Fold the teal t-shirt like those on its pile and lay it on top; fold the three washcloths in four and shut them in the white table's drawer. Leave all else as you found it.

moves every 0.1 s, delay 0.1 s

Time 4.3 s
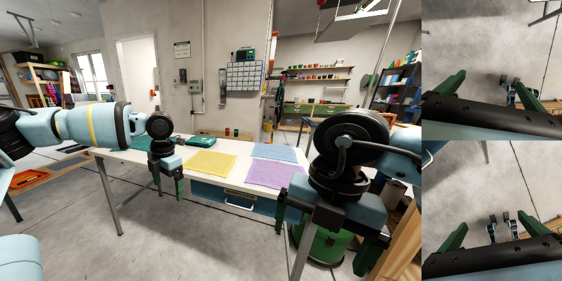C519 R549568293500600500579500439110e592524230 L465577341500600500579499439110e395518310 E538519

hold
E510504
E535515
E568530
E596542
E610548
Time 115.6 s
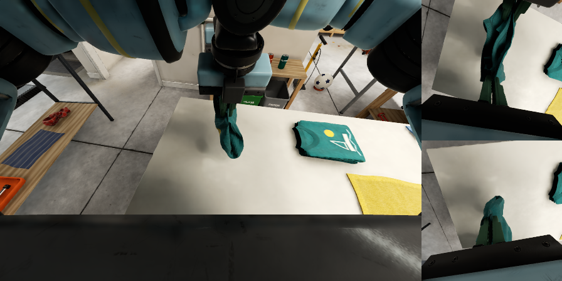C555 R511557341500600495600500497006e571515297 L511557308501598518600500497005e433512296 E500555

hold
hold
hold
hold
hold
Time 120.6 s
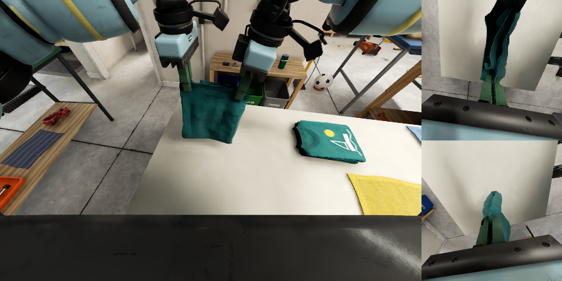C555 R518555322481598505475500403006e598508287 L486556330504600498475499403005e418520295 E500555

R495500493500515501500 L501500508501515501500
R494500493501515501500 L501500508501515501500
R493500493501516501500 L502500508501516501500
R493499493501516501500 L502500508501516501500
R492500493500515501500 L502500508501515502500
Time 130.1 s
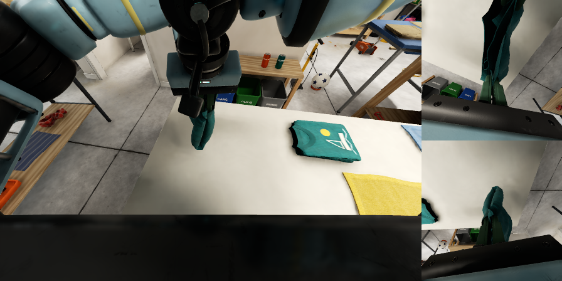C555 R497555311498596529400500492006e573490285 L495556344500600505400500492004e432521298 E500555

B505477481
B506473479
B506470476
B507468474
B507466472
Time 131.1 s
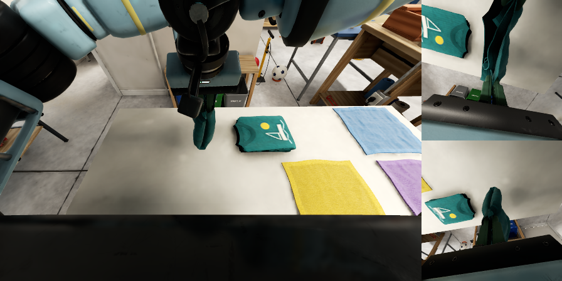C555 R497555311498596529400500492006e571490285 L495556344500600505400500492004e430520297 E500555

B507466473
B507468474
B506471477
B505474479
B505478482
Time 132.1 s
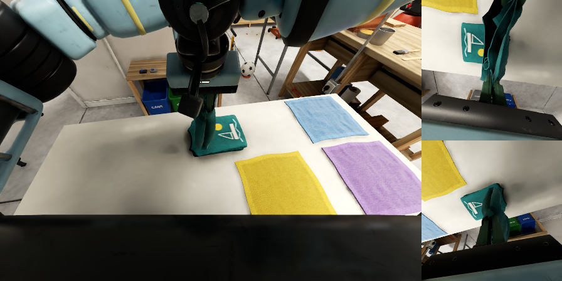C555 R497555311498596529400500492006e573490285 L495556344500600505400500492004e432520298 E500555

hold
hold
hold
hold
hold
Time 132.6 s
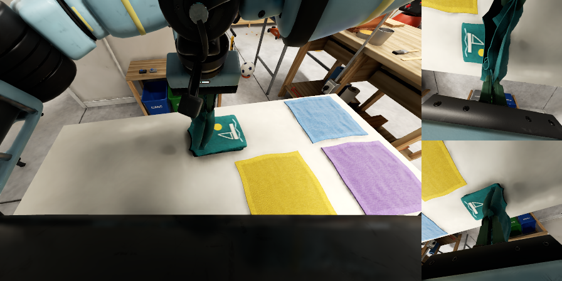C555 R497555311498596529400500492006e574490285 L495556344500600505400500492004e433520298 E500555

hold
hold
hold
hold
hold
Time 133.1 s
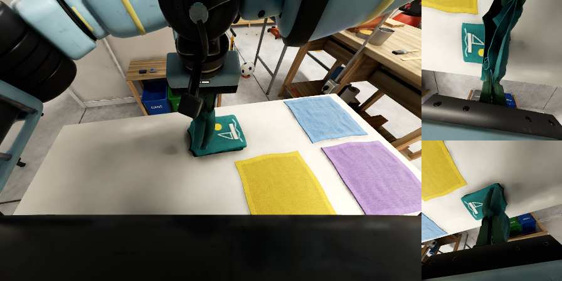C555 R497555311498596529400500492006e574490285 L495556344500600505400500492004e433521298 E500555

hold
hold
hold
hold
hold
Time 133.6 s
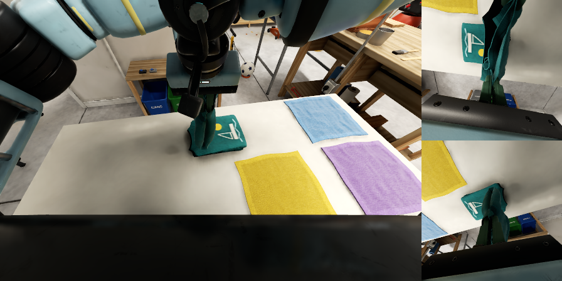C555 R497555311498596529400500492006e574490285 L495556344500600505400500492004e433520298 E500555

hold
hold
hold
hold
hold
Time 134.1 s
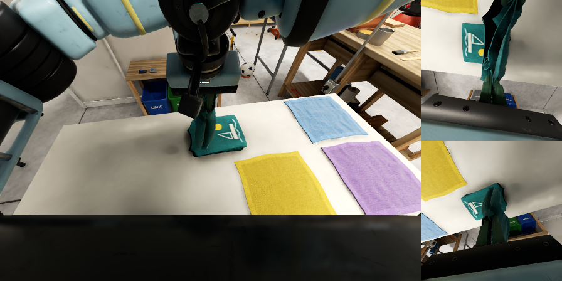C555 R497555311498596529400500492006e574490285 L495556344500600505400500492004e433520298 E500555

hold
hold
hold
hold
hold
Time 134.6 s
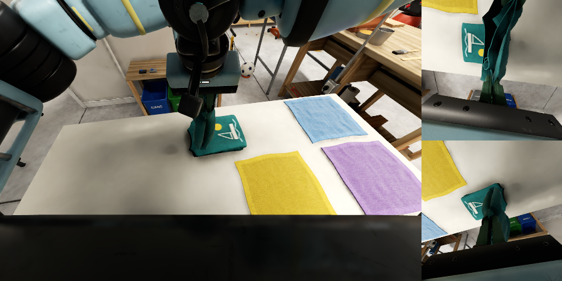C555 R497555311498596529400500492006e574490285 L495556344500600505400500492004e433520298 E500555

hold
R505500503500499500500 L503500503501499500500
R510500506501497499500 L507500506501498499500
R516500509501496498500 L512500509502497499500
R521500512502495497500 L516500511503495498500
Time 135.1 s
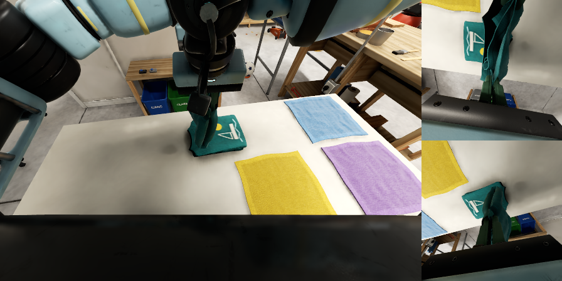C555 R500555313498595530401501489006e576491285 L497556345501600506401501490004e435520298 E500555

R524501513502495496500 L518501512503495497500
R524501512502496496500 L519501512503496496500
R524501511502496496500 L520502511503496495500
R524502509502497495500 L520502509502497495500
R525503507501498495500 L521502508502498494500
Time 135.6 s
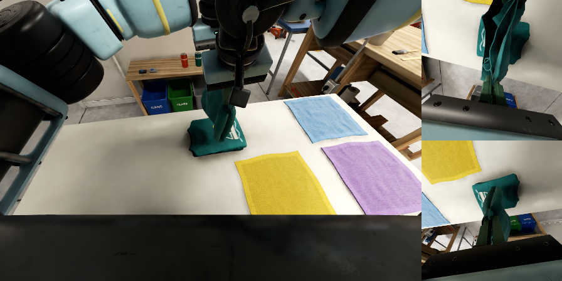C555 R513555319502594533402509481006e585493284 L507557351506599511402508481004e444521298 E500555

R525503506501499494500 L523503507502499494500
R525505505501500493500e510498495 L524506505502500493500
R525508505502500493500e508498495 L524509505502500492500
R524510504502500492500 L523511505502500491500
R522512504502500491500 L522512505502500492500
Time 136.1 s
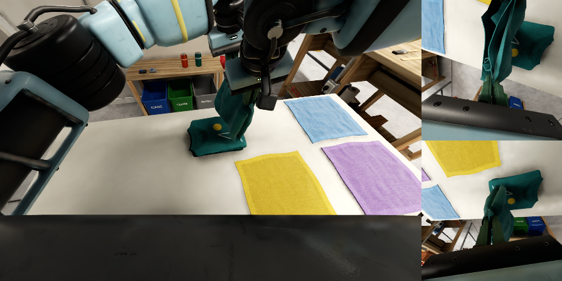C555 R527558323513592536404521480006e592493282 L520560355519597514404521480004e452524298 E500555

R517510503501500493500 L518510503502500493500
R512508502501500495500 L513507502502500494500
R506504501 L506504502
R501501500
hold
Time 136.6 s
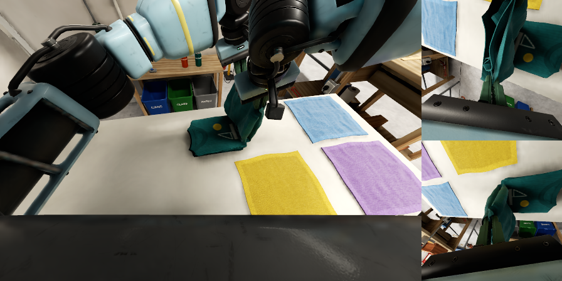C555 R533563324522590538407530481006e593494282 L527564356528595517407531481004e453529298 E500555

R500500499500500499500
hold
hold
hold
hold
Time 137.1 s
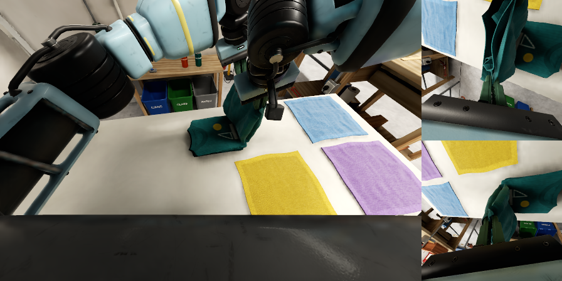C555 R533563324522590538407531481006e593494282 L527564356528595517407531481004e453529298 E500555

hold
hold
hold
hold
hold
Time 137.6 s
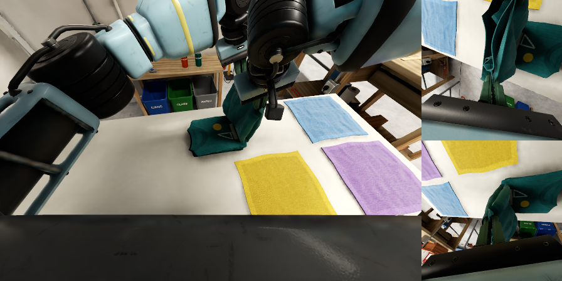C555 R533563324522590538407531481006e593494282 L527564356528595517407531481004e453528298 E500555

hold
hold
hold
Re503506503
R500500500e505512506
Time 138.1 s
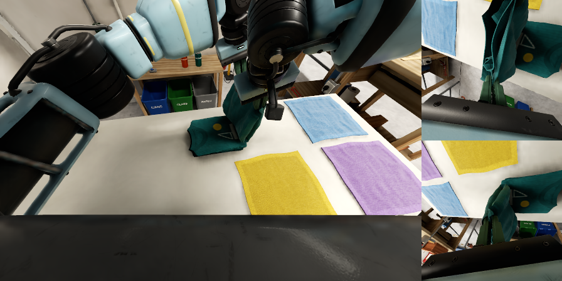C555 R533563324522590538407531481006e593494282 L527564356528595517407531481004e453529298 E500555

Re506515507 L501500500
R501502499500502500500 L503503499500502500500
R501506497500504500500 L506506497500504499500
R499512495500505498500 L506512496500505498500e499505502
R497517494500506497500 L504517496501505497500
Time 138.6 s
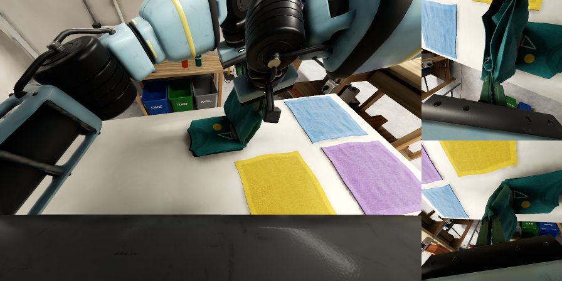C555 R534565323524590537406531484006e594499285 L528566355529594515406532485004e454529298 E500555

R492517495501504497500 L495518497501503496500
R487514497501500496500 L486514498500501496500
R483512498500499496500 L481512498500499496500
R482511498500499496500 L481512498501499496500
R482511498501498496500 L481512498501499496500
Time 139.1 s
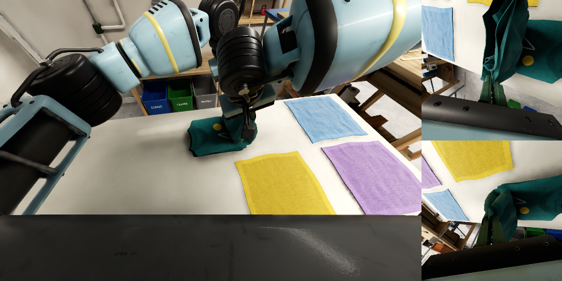C555 R528573321531588537408538488006e585502290 L523574354536592516408538487004e443536300 E500555

R483512498501498496500 L481511498501499496500
R483512498501499496500 L480512498500499496500
R483511498501499496500 L481512498500499495500
R483512498500499496500 L482512498501499495500e473510496
R483514498500498496500 L482513498501498496500
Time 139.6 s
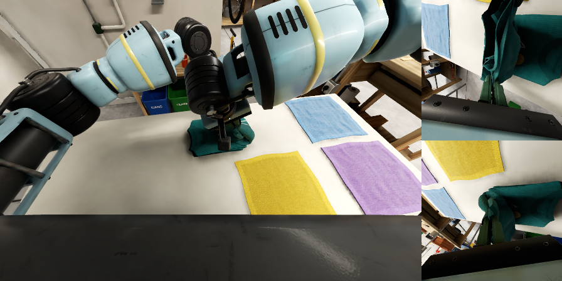C555 R518579320537584539412545486006e571504294 L513581352543589518412545486004e428544299 E500555

R484514499501498496500 L482514498500498496500
R484514499501498496500 L483516498500499496500
R485515498501498496500 L483515499501499496500
R485516498501499496500 L483515499501498496500
R486516499501499497500 L484516499501498497500
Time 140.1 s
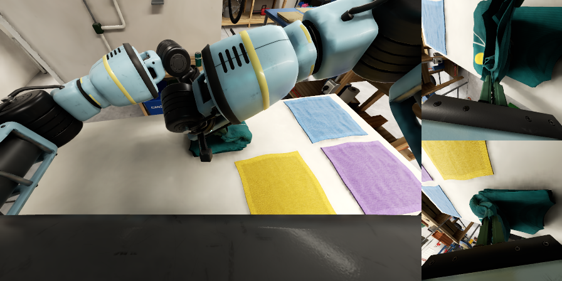C555 R509588319542581541416552484006e557510296 L503589351549585520416552484004e415550296 E500555

R486516499501499497500 L485517499501499497500
R487517498500499497500 L486518498501500496500
R487518498500500496500 L486518499501500496500
R487518499501500496500e480519501 L487518499501500496500
R488519499501500496500 L488519499501500496500
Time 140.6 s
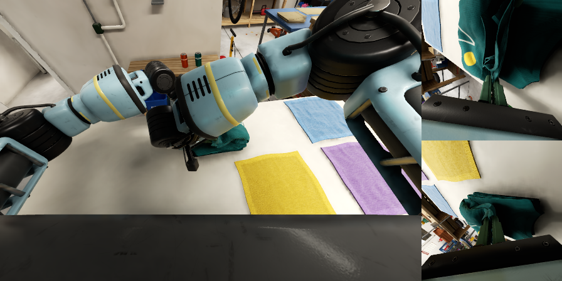C555 R502597319547577543420558484006e545517296 L495598350554581522420557484004e405558291 E500555

R491517499501500497500 L491517499500500496500e489509492
R493512499501499498500e490516500 L494512500500500497500
R496507499 L496508500
R499503500500500499500
hold
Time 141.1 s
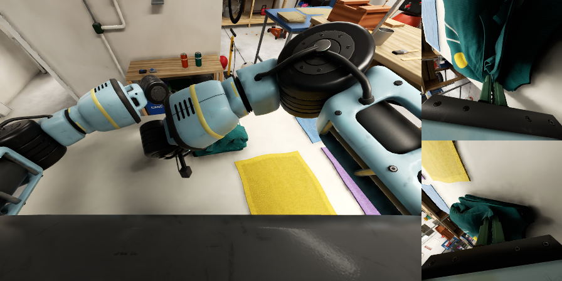C555 R498604318550575544423561484006e538526296 L491605350558579522423561484004e401562287 E500555

hold
hold
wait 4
R497501499e499504500 L497501500
R494503499e499511501 L494503499
R492503499e498513501 L493504499
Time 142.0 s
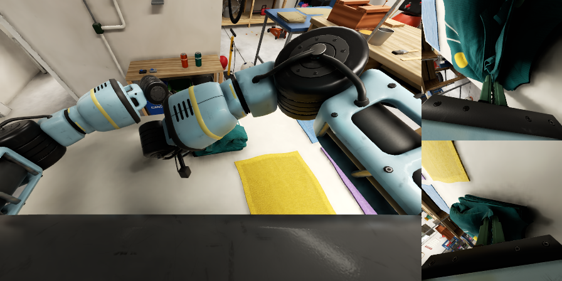C555 R497604318551574544423562484006e537527296 L490606350558579522423561484004e400562287 E500555

R492503498500500500510e497510500 L493503498500500500512
R495499499 L495498499
R498497500500500500506 L497497500500500500516
R498497500500500501500 L498498500
R497498500500500502500 L498499500500500502500
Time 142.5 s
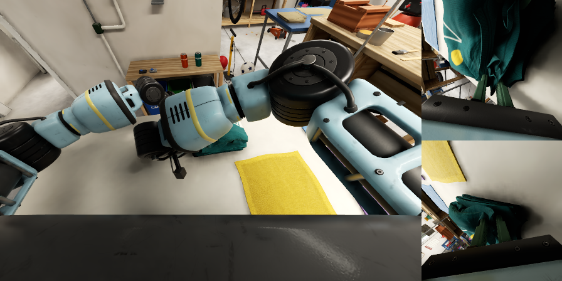C555 R494604318551575544423562484020e536531296 L487605349558579522423561484020e398562285 E500555

R493500499499500504500 L494500498499500504500
R488500498498500507500 L488499497499500506500
R482499496498500510500 L481499497498499510500
R477497495498500513500 L477498496497500514500
R476494496497500515500 L476494495497500516500
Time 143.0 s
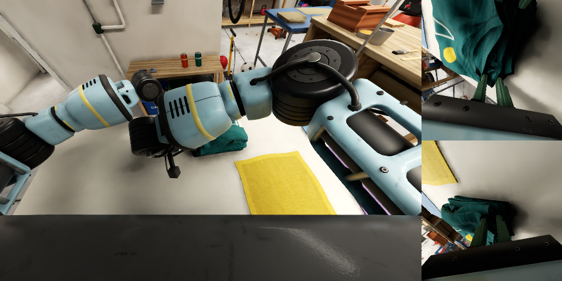C555 R488603316540582541416551483020e537530296 L481605348547586521416551482020e397559286 E500555

R479491497497500516500 L478490496497500516500
R483486497497500516500 L483486497497500515500
R486482497497500515500 L487482497497500514500
R490479498497500512500 L491479498497500512500
R494479499498500510500 L494478499497500510500
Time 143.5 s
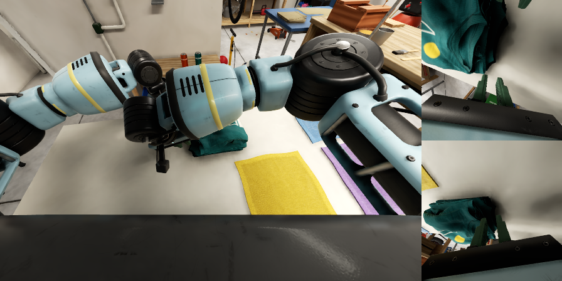C555 R478596314515592536405524481020e543529298 L471597346521596516405524481020e398549289 E500555

R497482500499500507500 L497482499498500508500
R499487500499500504500 L499487500499500505500
R499493500 L499494500
hold
L500500500500500500500
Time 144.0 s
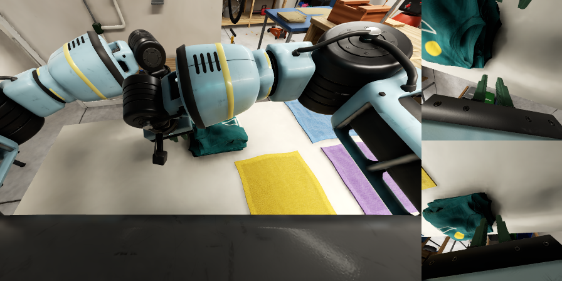C555 R476589314507594535403514480020e549526299 L469590346512598513403514480020e402543291 E500555

hold
R501500500 L502500500
R506501501 L506500501e504497502
R511501502500500499494 L513501502500500499494e507497503
R518501504500500498500 L521501504501500497500
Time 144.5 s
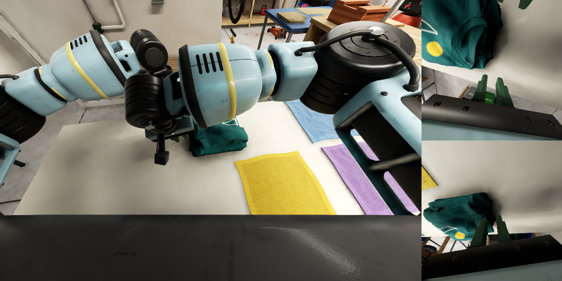C555 R478589314507594535403515480019e550526299 L472590346512598513403514480020e403542292 E500555

R524502505501500497496 L526501505501500496495
R527504505501500495500 L529502505501500496500
R527506505501500494500 L530502505501500495500
R527507507501500494500 L530503505501500493500
R527508508501500493490 L529505505502500492491
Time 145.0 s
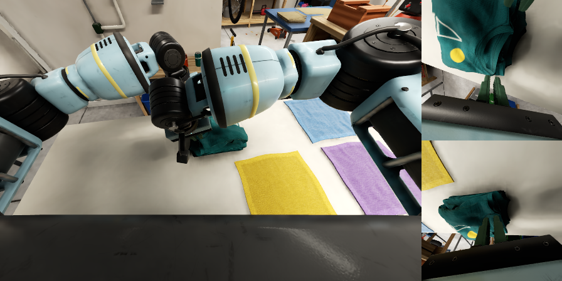C555 R491591317514592536405523480010e558525300 L486591349520597515405523480009e412544295 E500555

R525510508502500492500 L527509503502500492500
R522514507502500492500 L523514502502500493500
R513521504501500495500e499507501 L514520501501500495500
R504524501500500498500e496510501 L504524501e500511498
R499521500e495510501 L498522501e498508498
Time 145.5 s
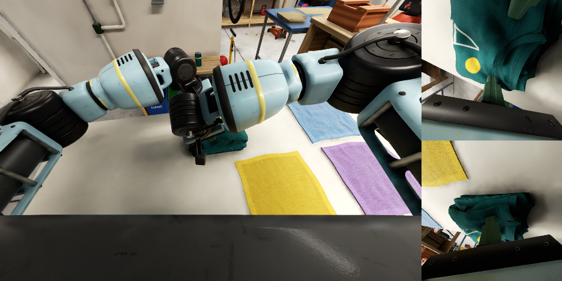C555 R502598321525589539408534481000e562527300 L498598350531594517408534481000e417551296 E500555

R498514500 L497516500
R498508499 L496508499
R497502499 L494502498
R494500498 L491500498
R492500498 L489500497
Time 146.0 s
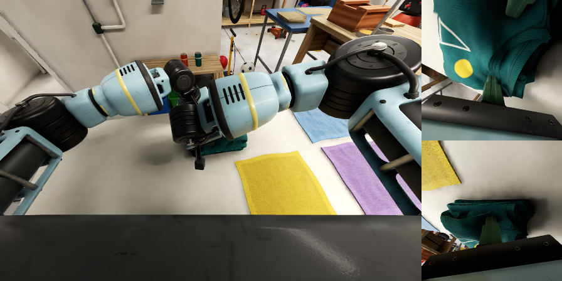C555 R501605320525589538408534481000e560530300 L496605350531593517408534481000e415554295 E500555

R492500498 L487500497
R493500498 L487501497
R493501498 L488501497
R492501498 L489500497
R494500499 L490500498
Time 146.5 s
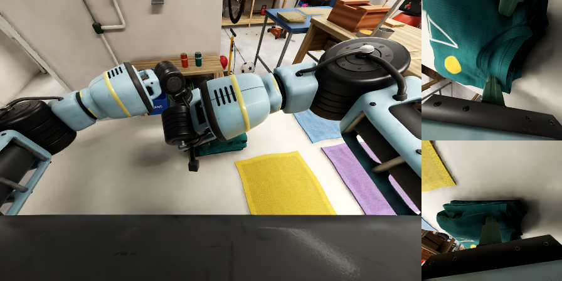C555 R497605319525589538408534481000e556531300 L489605348531593517408534481000e409554293 E500555

R496500499 L493500498
L496500499
hold
hold
hold
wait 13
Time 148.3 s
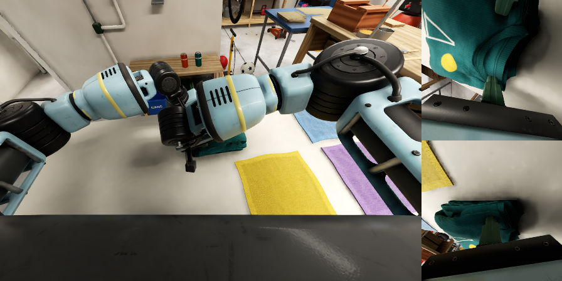C555 R495605319525589538408534481000e554531300 L486605348531593517408534481000e407554292 E500555

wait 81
R502493499500500503510 L498498500
R505484499499500506500 L497495499501500499500
R509476499498500510500 L495492499501500498500
R512473499497500513508 L494491499500500497500
R515478501495498514500 L495493499500500497500
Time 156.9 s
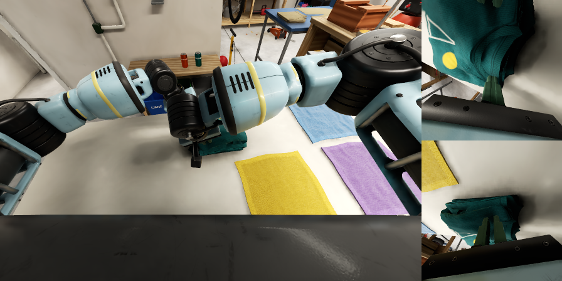C555 R498597318515592537405523480017e562528300 L484602347533593518409536481000e405554291 E500555

R516486503494496513507 L497497498501500498500
R516492505493492511500 L498499498500500498500
R515495506492489509507 L499499498
R513495505492488508500 L500499497500500499500
R511495505493487506505 L500499497
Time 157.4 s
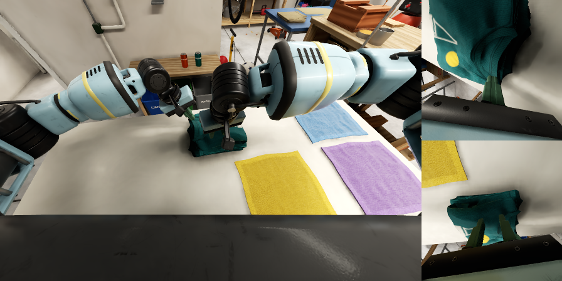C555 R506591321490597524406499466032e586528297 L483601346537591518410540481000e401554290 E500555

R510495505494485505500 L500499497500500499500
R509496506495485505505 L499500497
R509496506496485505500 L500500497
R508496505496485505505e512503495 L500500497501500499500
R506497505497485505500 L500500497
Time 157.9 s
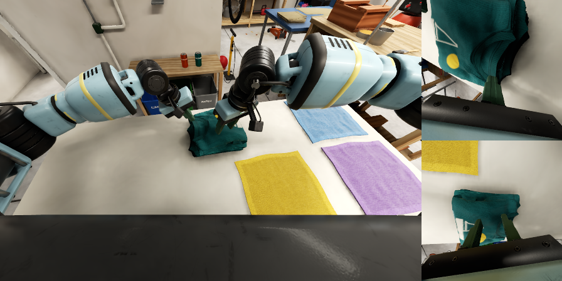C555 R512588324476597510420486442047e597532294 L483600344538591518411541482000e400554289 E500555

R504497505499484505505 L500500497
R502498505500484505500 L501499498500500499500
R501499506501484505504 L500500498
R500499507502484504500 L500500497500500499500
R499499507503485504503 L500500497
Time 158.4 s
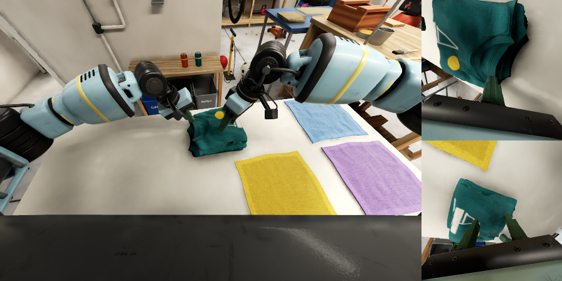C555 R513586327466594500442479421056e601535292 L483600343539590519411543482000e398555288 E500555

R498500507504485504500 L501500497500500499500
R498500508504485504504 L501500497
R498500509504485504500 L501501497500500499500e498498499
R498501509505484504503 L501501497
R498502508505484504500 L500500497500500499500
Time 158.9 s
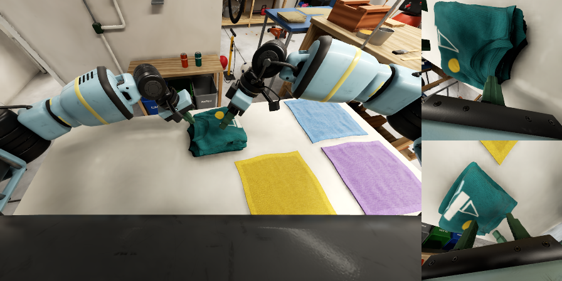C555 R512586331459591496469482407066e600539293 L484601341541589519412544482000e397555287 E500555

R498502508505485504503 L500501496500500499500
R498502510506486504500 L501501496
R497502510506485504504 L501502497501500499500
R497503510506485504500 L501502497
R497505509506486504500 L501503497500500499500
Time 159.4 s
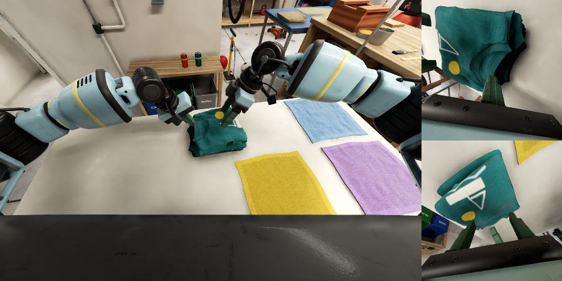C555 R511588336454589492499491400073e598543294 L484601340542588520413546482000e396555286 E500555

R495508508506487504500 L502506497
R494511507506488503500 L502511498500500499500
R493513504503493502500 L502515499
R492513501501498501503 L502516500
R495508499 L502511500
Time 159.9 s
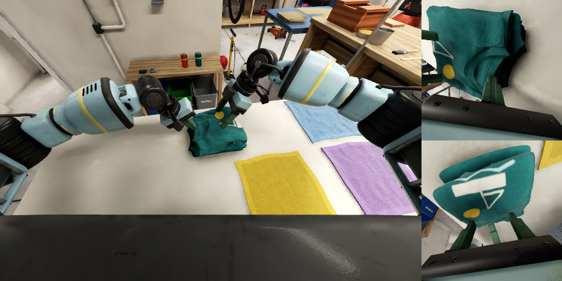C555 R508593339451587491519500402073e594548295 L485606338544588520414547482000e396558285 E500555

R499503499
hold
hold
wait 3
R502500500 L500493500
R503499501 L501486500500500499500
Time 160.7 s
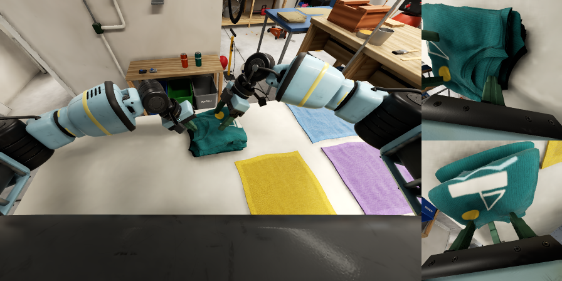C555 R507594339451587491518500402076e593549295 L485608338544588520414547482000e396560285 E500555

R506498501 L504478501
R508499501 L508475501500500499500
R507499501 L518479502500501498500
R504500501 L526488503e518494511
R504501501 L526499503500500499500e520497511
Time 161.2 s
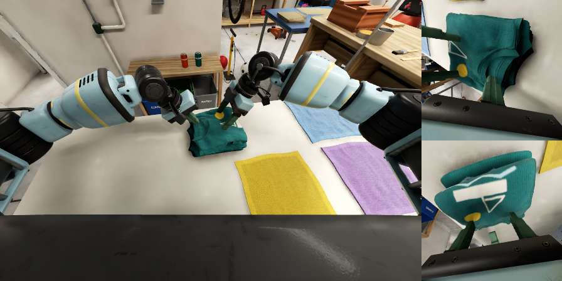C555 R510594340451587491518500402076e595549294 L490598339546587520415549483000e399556288 E500555

R504502501 L522507503
R503504500 L513517502
R501506500 L503525501
R501508500 L497524500
R500507501 L494517499
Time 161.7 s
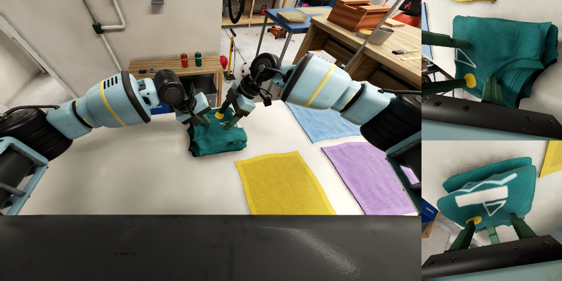C555 R512596340451587491518500402076e596550294 L499603340546586520415550483000e406558291 E500555

R501505501 L496508499
R500502500500500500497
hold
hold
hold
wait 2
